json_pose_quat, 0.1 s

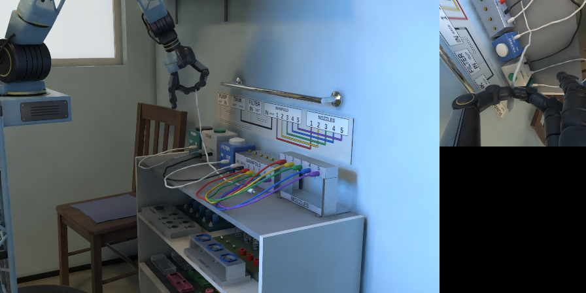R 654 -51 299, 50 -1 -86, -74 51 -44, 0, tips 0 -11 157, 30 95 176, 0 7 159, -30 95 176. Camera -270 -1702 491, 52 83 -21, 85 -53 0
{"arm": {"position": [0.654, -0.051, 0.299], "rotation": [0.222, -0.479, 0.839, -0.135], "gripper": 0.000, "thumb": [0.000, -0.011, 0.157], "index": [0.030, 0.095, 0.176], "middle": [0.000, 0.007, 0.159], "ring": [-0.030, 0.095, 0.176]}}

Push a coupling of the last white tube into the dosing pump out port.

{"arm": {"position": [0.661, -0.048, 0.347], "rotation": [0.294, -0.410, 0.851, -0.146], "thumb": [0.000, 0.007, 0.146], "middle": [0.000, -0.021, 0.138], "ring": [-0.030, 0.094, 0.176]}}
